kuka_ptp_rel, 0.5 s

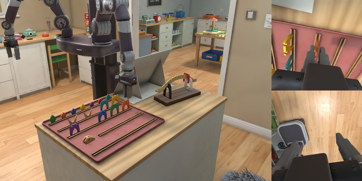R joints 43 20 33 100 0 27 -43, 322 -432 198, 0 0 -100, 0 -100 0, 94. L joints 66 35 37 97 0 11 108, 198 497 94, 0 -1 -100, 12 99 -1, 14. Torso joints 787. Base. Camera 1178 1270 650, -74 -54 -39, -59 81 0

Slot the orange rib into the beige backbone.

L: PTP_REL {A1 0.21, A2 4.29, A3 1.33, A4 -2.80, A5 -0.79, A6 -3.57, A7 0.55}
